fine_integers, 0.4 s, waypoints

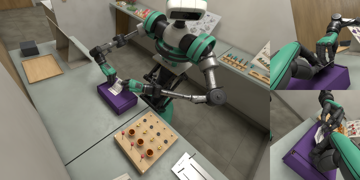R 509 -97 900, -2 14 -99, -20 97 14, 0, tips 13 45 119, 23 49 125, 3 48 124, -12 51 122, -28 53 109. L 481 -3 935, 22 -78 -58, -69 30 -66, 0, tips 13 -42 123, 23 -49 125, 7 -53 126, -10 -43 56, -22 -42 51. Base. Camera 896 490 1574, -50 -47 -73, -76 65 11
50872,-9717,90006,3158,-31159,-2292,0,1256,4455,11948,2285,4909,12521,315,4848,12353,-1218,5056,12170,-2773,5328,10947,48129,-340,93504,11555,-23898,13438,0,1343,-4208,12322,2325,-4901,12496,676,-5332,12573,-1015,-4324,5582,-2185,-4160,5120,0,0,0

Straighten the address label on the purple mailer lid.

50843,-9918,89145,3134,-31087,-2191,0,923,4180,11943,2305,4888,12534,287,5011,12525,-1218,5069,12175,-2767,5324,10948,47695,-810,93059,11375,-24465,13147,72,1909,-7067,10899,1863,-3292,11690,471,-3533,11374,-1028,-4354,5556,-2113,-4072,5201,-23,34,1
